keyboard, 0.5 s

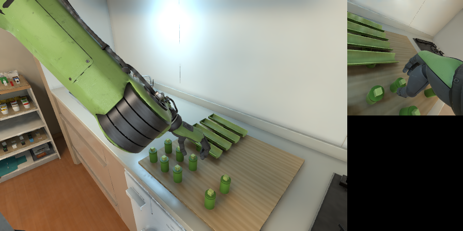R 59 445 529, 6 100 0, 100 -6 -8, 46, tips 15 16 124, 21 77 126, 4 77 125, -12 78 121. Base. Camera 532, -1 48 88, 100 3 0

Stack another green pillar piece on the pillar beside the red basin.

> f23 e1 j2 x17 thumb 0 5 0 index 0 -9 0 middle 0 -7 0 ring 0 -7 0
